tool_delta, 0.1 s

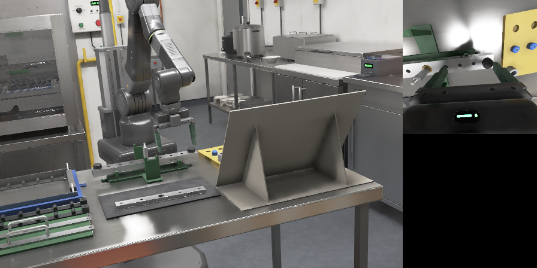R -117 443 1530, 7 100 2, 94 -7 33, 110. Base. Camera 524, -2 26 97, 100 8 0

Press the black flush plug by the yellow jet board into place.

R500525502504500500464 B500500500
